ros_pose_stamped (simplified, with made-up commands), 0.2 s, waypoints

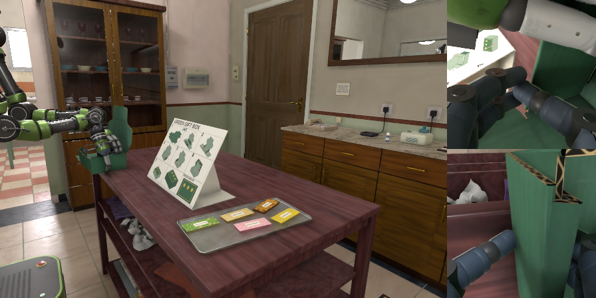R 483 -124 21, 11 22 -97, -14 97 21, 3, tips 0 -12 142, 12 9 144, -12 9 145. L 544 -112 95, 25 -85 -46, -11 45 -89, 0, tips 0 2 142, 12 -4 147, -12 -4 147. Base. Camera 252 -1503 431, 54 81 -24, 84 -55 1
right_pose: {position: {x: 0.4834, y: -0.1242, z: 0.0213}, orientation: {x: -0.062, y: 0.990, z: 0.109, w: 0.065}}
right_gripper: {position: 0.0034}
right_thumb: {thumb_x: 0.0000, thumb_y: -0.0115, thumb_z: 0.1418}
right_index: {index_x: 0.0115, index_y: 0.0093, index_z: 0.1441}
right_middle: {middle_x: -0.0115, middle_y: 0.0087, middle_z: 0.1448}
left_pose: {position: {x: 0.5441, y: -0.1120, z: 0.0948}, orientation: {x: -0.114, y: 0.848, z: -0.512, w: 0.077}}
left_gripper: {position: 0.0000}
left_thumb: {thumb_x: 0.0000, thumb_y: 0.0015, thumb_z: 0.1418}
left_index: {index_x: 0.0115, index_y: -0.0041, index_z: 0.1475}
left_middle: {middle_x: -0.0115, middle_y: -0.0041, middle_z: 0.1474}
base: {forward: 0.0000, left: 0.0000, turn_left: 0.000}

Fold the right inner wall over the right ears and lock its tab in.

right_pose: {position: {x: 0.4836, y: -0.1240, z: 0.0207}, orientation: {x: -0.060, y: 0.993, z: 0.076, w: 0.069}}
right_gripper: {position: 0.0001}
right_thumb: {thumb_x: 0.0000, thumb_y: 0.0086, thumb_z: 0.1317}
right_index: {index_x: 0.0115, index_y: -0.0049, index_z: 0.1377}
right_middle: {middle_x: -0.0115, middle_y: -0.0076, middle_z: 0.1373}
left_pose: {position: {x: 0.5448, y: -0.1120, z: 0.0852}, orientation: {x: -0.114, y: 0.848, z: -0.511, w: 0.077}}
left_thumb: {thumb_x: 0.0000, thumb_y: -0.0055, thumb_z: 0.1378}
left_index: {index_x: 0.0115, index_y: 0.0059, index_z: 0.1425}
left_middle: {middle_x: -0.0115, middle_y: 0.0059, middle_z: 0.1424}
